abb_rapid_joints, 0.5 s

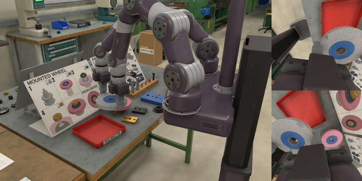R joints -20 43 20 74 -1 42 -38, 513 -26 181, 1 0 -100, 85 -52 1, 0. L joints -23 24 28 107 0 23 81, 371 58 178, -3 1 -100, 85 -52 -3, 0. Torso joints 851. Base. Camera -108 930 711, 38 -83 -42, -91 -42 0
T_ROB_R: MoveAbsJ [-20.1,43.3,19.8,74.1,-0.7,42.0,-37.7], vmax, fine, tool0;
T_ROB_R: g_MoveTo 0.0;
T_ROB_L: MoveAbsJ [-23.0,23.7,28.0,106.5,0.3,23.5,81.2], vmax, fine, tool0;
T_ROB_L: g_MoveTo 0.0;
Set_torso [851.3];
Set_base [0.0,0.0,0.0];

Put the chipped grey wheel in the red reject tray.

T_ROB_R: MoveAbsJ [-20.5,46.0,20.0,72.4,0.4,41.3,-17.4], vmax, fine, tool0;
T_ROB_R: g_MoveTo 0.1;
T_ROB_L: MoveAbsJ [-14.3,29.0,27.4,100.6,-0.4,23.2,52.5], vmax, fine, tool0;
Set_base [0.0,0.1,0.0];
